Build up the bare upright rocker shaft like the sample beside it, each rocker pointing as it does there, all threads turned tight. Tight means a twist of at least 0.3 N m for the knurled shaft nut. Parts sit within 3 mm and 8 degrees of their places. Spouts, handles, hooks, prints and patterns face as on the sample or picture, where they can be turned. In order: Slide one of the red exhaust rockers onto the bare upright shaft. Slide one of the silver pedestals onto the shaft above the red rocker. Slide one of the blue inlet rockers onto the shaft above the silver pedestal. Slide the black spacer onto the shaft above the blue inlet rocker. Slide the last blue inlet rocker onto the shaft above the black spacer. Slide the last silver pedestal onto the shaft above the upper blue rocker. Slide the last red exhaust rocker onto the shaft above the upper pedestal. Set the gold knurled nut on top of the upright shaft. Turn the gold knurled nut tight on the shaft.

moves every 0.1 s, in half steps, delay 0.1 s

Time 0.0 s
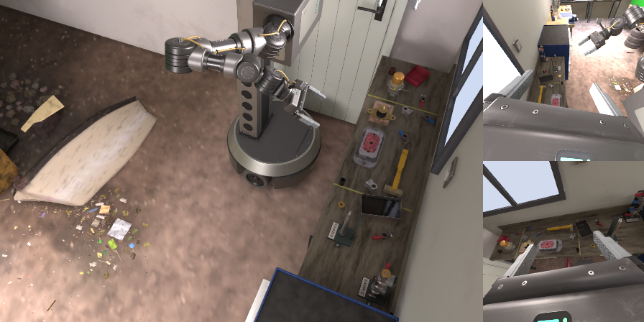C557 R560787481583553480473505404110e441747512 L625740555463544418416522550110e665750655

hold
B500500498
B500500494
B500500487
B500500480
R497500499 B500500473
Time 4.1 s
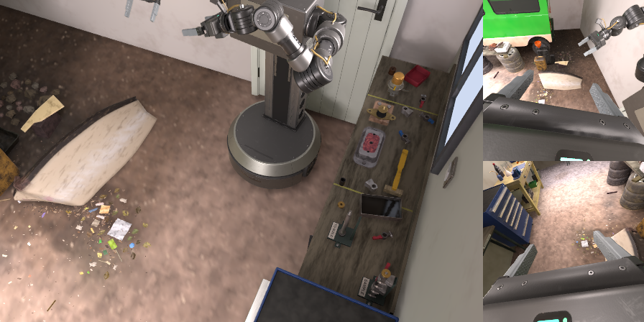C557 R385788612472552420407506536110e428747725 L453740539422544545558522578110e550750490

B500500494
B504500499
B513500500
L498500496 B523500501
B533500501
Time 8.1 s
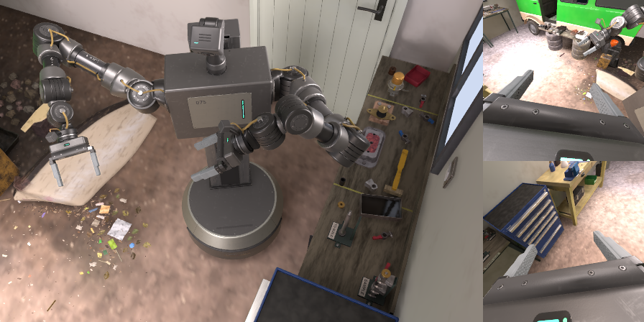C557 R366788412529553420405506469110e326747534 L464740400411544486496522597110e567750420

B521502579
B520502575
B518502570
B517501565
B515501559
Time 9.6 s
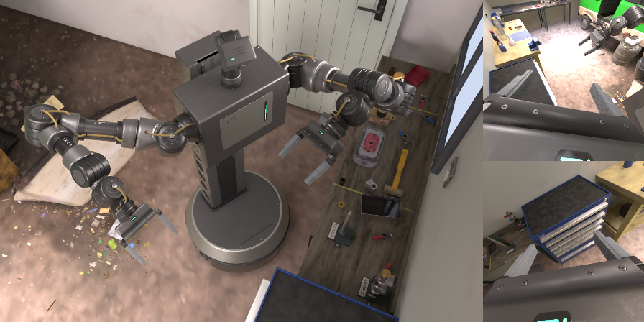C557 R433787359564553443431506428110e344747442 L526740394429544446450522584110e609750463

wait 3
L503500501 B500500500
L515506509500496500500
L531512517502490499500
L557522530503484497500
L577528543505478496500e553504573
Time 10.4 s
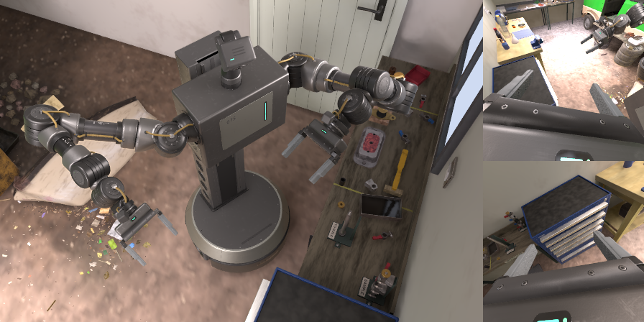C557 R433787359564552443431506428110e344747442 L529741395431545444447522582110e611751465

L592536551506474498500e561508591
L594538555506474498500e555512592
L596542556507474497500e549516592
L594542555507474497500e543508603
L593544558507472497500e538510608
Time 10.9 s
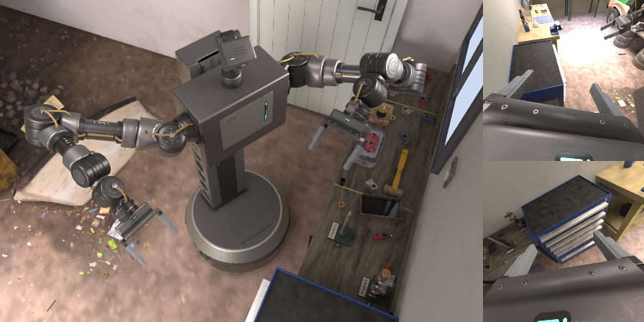C557 R433787359564552443431506428110e344747442 L552750408446549432431521569110e625754487

L590542561507472497460e531514600
L590542561507472497460
L590544561507474497460e517516604
L591548563508472499460e511514615
L587546565508470499460e506516609
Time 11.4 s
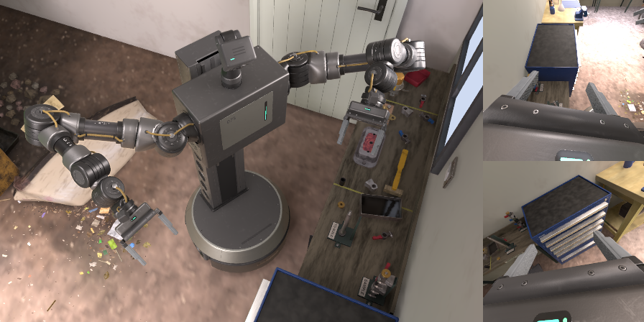C557 R433787359564552443431506428110e344747442 L576761424465554424416519551093e633758514

L583546566508470499471
L584550568508470499500
L584550568509468500500
L584552568507466501500
L581552570507466501500
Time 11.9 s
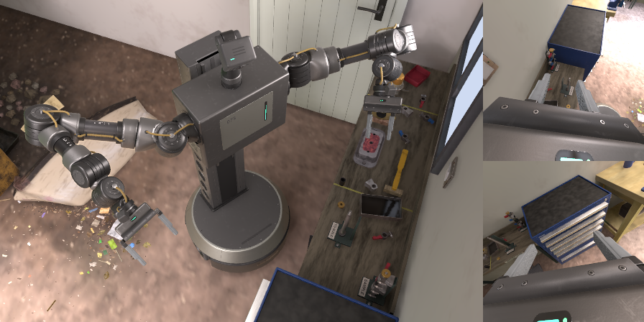C557 R433787359564552443431506428110e344747442 L600775443489560421404516525050e632765541

L579552572507466501500
L578552573507464501500
L576554574507462501500
L574554575507462501500
L574554575505462502500
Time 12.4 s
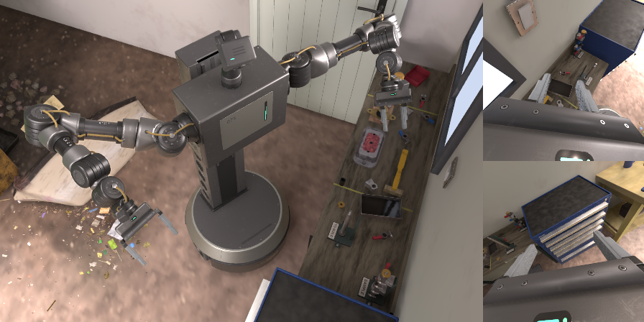C557 R433787359564552443431506428110e344747442 L621789462514565425401514494050e625771564

L571552574506460504500
L567552573506460504500
L563550571505460502500
L562552571503460503500
L558550568503462503500e469506540
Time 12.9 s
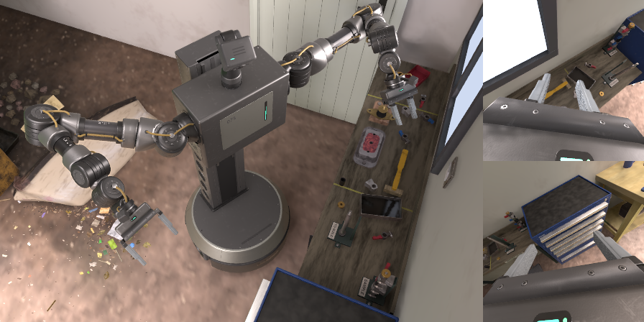C557 R433787359564552443431506428110e344747442 L638803481536569437409512460050e615773581

L556548569503462503500
L555546566502462504500
L554548568502460506500
L550548565502460504500
L548546564503460503500
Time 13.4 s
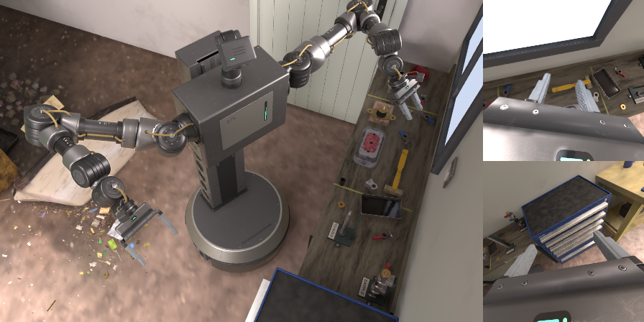C557 R433787359564552443431506428110e344747442 L653816499553572454428509432050e607774590

L546546565502460504500
L546546565502460504500
L543546564502462504500e500502500
L542544562502462504500e505506496
L542542560499460503500
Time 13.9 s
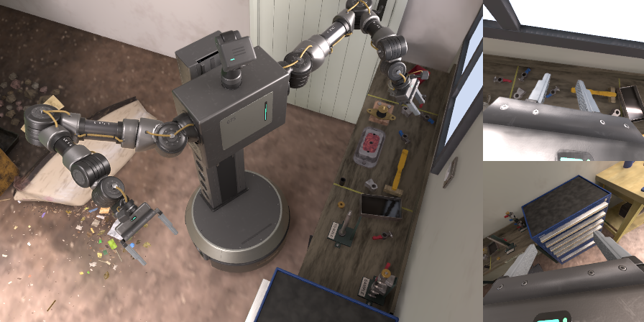C557 R433787359564552443431506428110e344748442 L664827514562574474453508412050e605773591

L539542559499460503500
L537544560499462503500
L537544560499462503500
L534542559499460503500
L534542557499460503500
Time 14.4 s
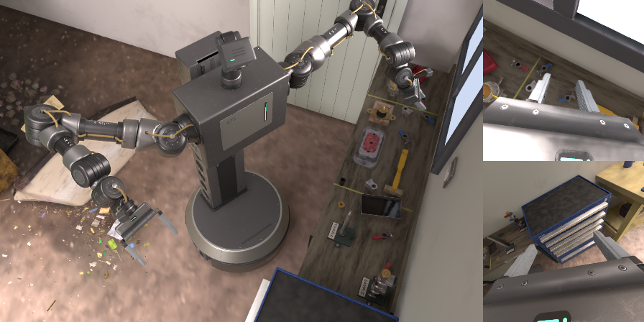C557 R433787359564552443431506428110e344748442 L675839532565576498489506401050e607773590

L533542555499462503500
L534542557499460503500
L531542556499460503500
L528542555499460503500
L528540553498462501500
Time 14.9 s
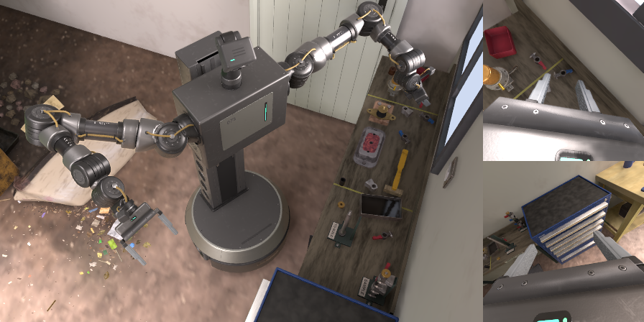C557 R433787359564552443431506428110e344748442 L683851547560578519525505403050e612775584

L528540553498462501500
L528542553498460501500
L528542553498460501500
L527542552497460499500
L526540550497462499500
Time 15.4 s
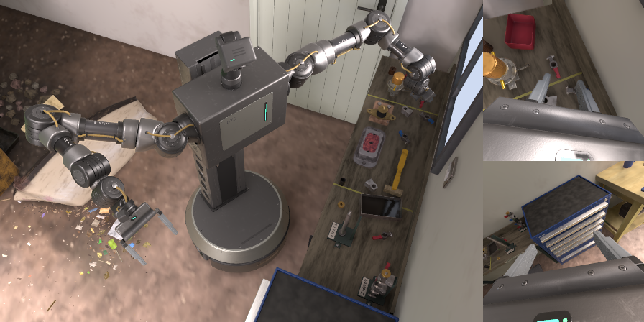C557 R433787359564552443431506428110e344748442 L690861559550579536554504416050e619779576

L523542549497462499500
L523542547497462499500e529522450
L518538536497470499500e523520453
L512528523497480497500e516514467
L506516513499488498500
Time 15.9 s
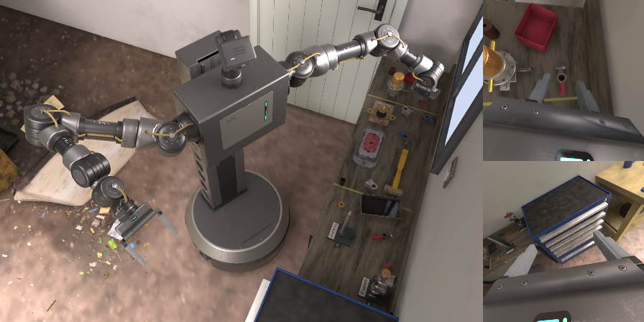C557 R433787359563552443431505428110e344747442 L696872572536580548580501440050e625784564

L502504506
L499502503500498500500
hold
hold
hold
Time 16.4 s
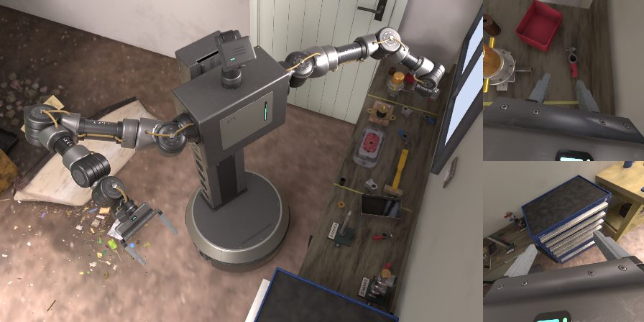C557 R433787359564552443431506428110e344747442 L697874573534580550582500443050e626786562

hold
hold
L507498506498514501500
L513496510498526501540
L515496515498534501540
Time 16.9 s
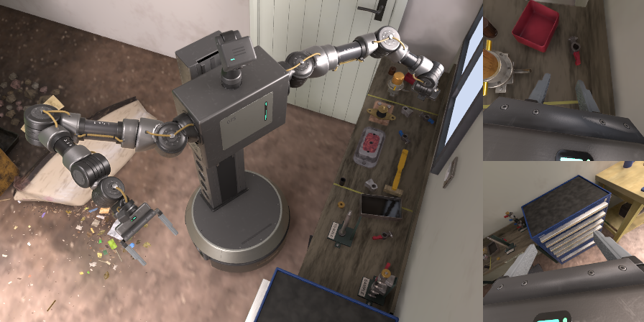C557 R433787359563553443431506428110e344747442 L697874573536580548580500440050e626785563

L517496514497538503540
L517496514497540503536
L516496513498540501500
L516498511498540501500
L514498511497538503500
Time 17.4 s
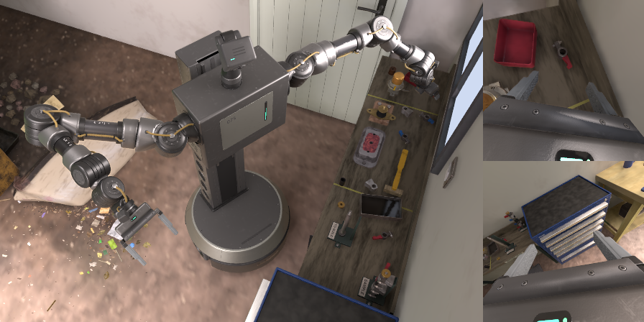C557 R433787359564552443431506428110e344747442 L702873577548582532556500417093e620781573

L514498511497538503500
L514496511499538503500
L513498510499540503500
L513498510497540503500
L512500512499540503500
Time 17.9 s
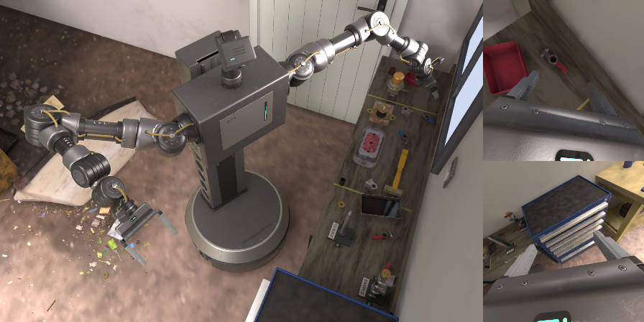C557 R433787359564552443431506428110e344747442 L706873580554584511520500402093e617779578

L513500510499538503500
L512502508500538504500
L510504509500538504500
L510508509501534502500
L507512506501526502500
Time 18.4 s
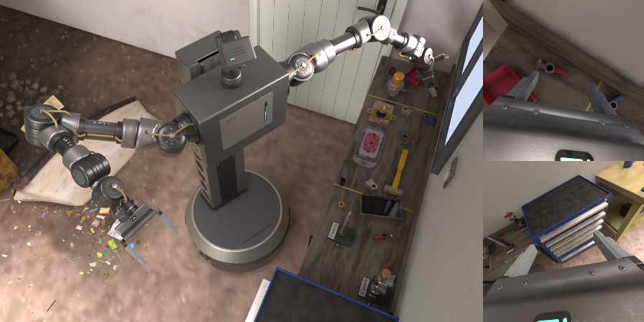C557 R433787359564552443431506428110e344747442 L709873583551585492486500401093e618781577

L503508503501516502500
L503504501500508500500
hold
hold
hold
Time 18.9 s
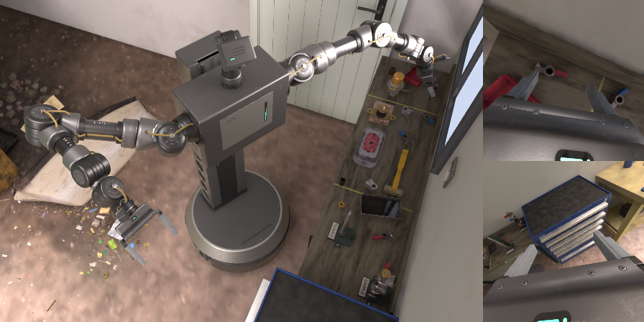C557 R433787359564552443431506428110e344747442 L710875583550586487475500403093e620784574

hold
R500504500 L500498500
R500512500e500512500 Le496502506
R500520500e500522500 Le494508511
R500528500e501528502 Le491512515
R500532500e501532502 Le489514516
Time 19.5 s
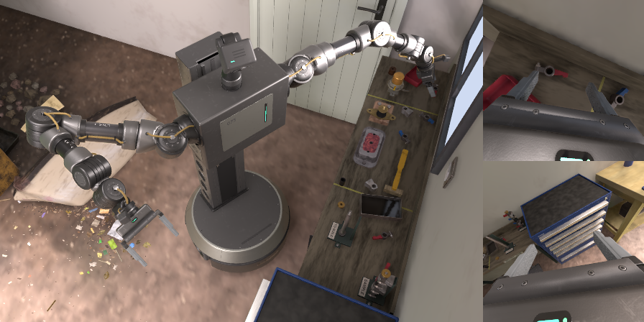C557 R433790359564552443431506428110e344750442 L710875584550586487475500403093e619785575

R500538500e500538500 Le489520516
R500538500e500540500 Le489522516
R498538501e500540500 Le490522513
R498538501e501538502 Le491522510
R500534500e500534500 Le493522509
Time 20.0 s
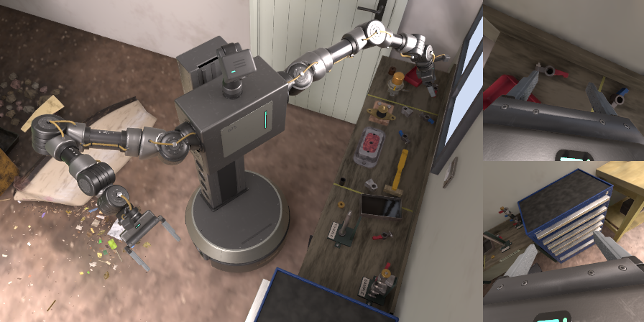C557 R433800359564553443431506428110e344759442 L710874583550586487475500403093e616790579

R500528500e500528500 L500502500e494520507
R500520500e500520500 Le497514503
R500512500e500512500
hold
hold
